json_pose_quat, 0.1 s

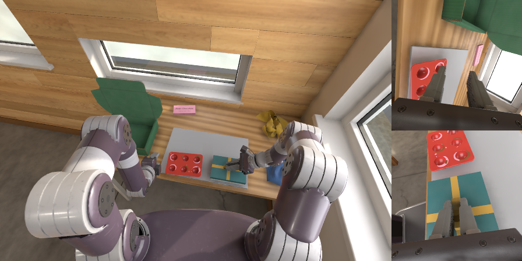R 422 -157 74, 12 73 -67, 99 -17 -1, 15. L 405 197 159, 79 -4 -61, 61 -4 79, 40. Base. Camera 17 2 898, 61 2 -80, 3 -100 0
{"right": {"position": [0.422, -0.157, 0.074], "rotation": [0.265, -0.698, -0.588, -0.309], "gripper": 0.015}, "left": {"position": [0.405, 0.197, 0.159], "rotation": [0.321, 0.651, 0.616, 0.305], "gripper": 0.040}, "base": [0.000, 0.000, 0.000]}

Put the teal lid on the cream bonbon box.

{"right": {"position": [0.423, -0.157, 0.068], "rotation": [0.265, -0.699, -0.589, -0.309], "gripper": 0.012}}
